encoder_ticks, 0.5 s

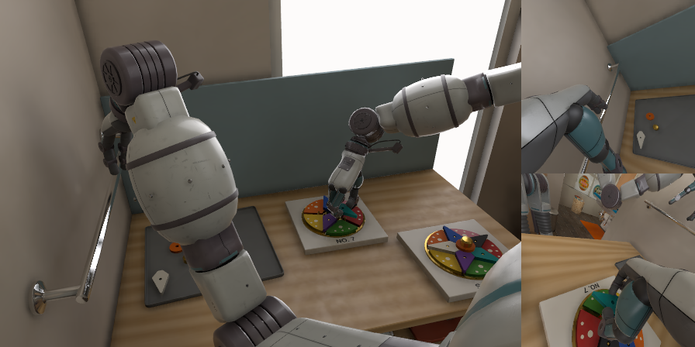R joints 86 73 -102 94 128 -56 -87, 548 -416 72, 0 4 -100, 6 100 4, 16, tips 24 32 133, 26 82 135, 9 54 86. L joints 54 -10 -6 106 -10 -115 3, 722 70 363, 0 0 -100, -100 0 0, 119, tips 21 14 152, 30 -130 154, 6 -130 154. Torso joints 562. Base. Camera 104 377 723, 60 -63 -50, -74 -67 -5
3025,2881,888,3114,3506,1410,1061,16,24,32,133,26,82,135,9,54,86,2662,1930,1978,3252,1931,740,2086,119,21,14,152,30,-130,154,6,-130,154,562,0,0,2048

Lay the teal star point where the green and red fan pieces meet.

3017,2885,886,3105,3507,1405,1040,14,24,33,133,26,80,134,9,54,87,2663,1930,1978,3252,1930,739,2086,119,21,13,152,30,-130,154,6,-130,154,561,0,0,2048
